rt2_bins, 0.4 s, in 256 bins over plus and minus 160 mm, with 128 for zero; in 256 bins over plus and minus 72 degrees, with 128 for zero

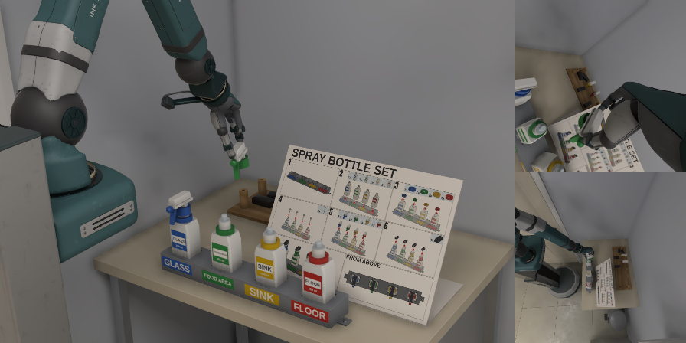R 544 17 319, 8 -23 -97, 94 34 0, 34, tips 15 12 125, 15 77 126, 6 45 63. Base. Camera -680 -944 889, 74 55 -38, 58 -81 -4

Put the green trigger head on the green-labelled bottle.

0 105 139 89 125 128 135 206 128 128 128 128 128 128 128 128 128 128 128 128
